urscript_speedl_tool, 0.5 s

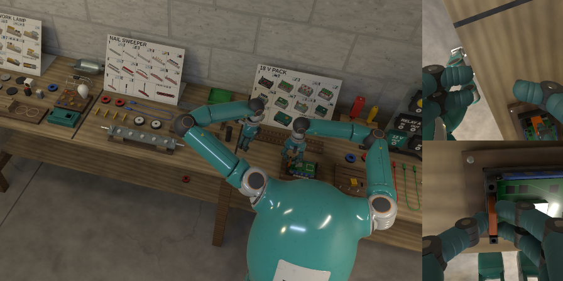R 454 1405 1097, 2 100 -1, 98 -3 -22, 3, tips 0 -10 145, 12 10 146, -12 10 146. L 242 1313 1102, 0 100 0, 57 0 82, 33, tips 0 26 129, 12 -24 131, -12 -24 131. Base. Camera 1485, 5 76 65, 100 -6 0

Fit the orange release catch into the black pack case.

speedl(in_tool([0.000, -0.001, 0.010, 0.00, 0.00, 0.00]), a=5) # right
rq_move(242) # right
set_thumb([0.000, -0.025, 0.011]) # right
set_index([0.000, 0.022, 0.008]) # right
set_middle([0.000, 0.021, 0.006]) # right
speedl(in_tool([0.000, 0.000, 0.000, 0.00, 0.00, 0.00]), a=5) # left
rq_move(187) # left
set_thumb([0.000, 0.000, 0.000]) # left
set_index([0.000, 0.000, 0.000]) # left
set_middle([0.000, 0.000, 0.000]) # left
set_base([0.000, 0.000, 0.000])
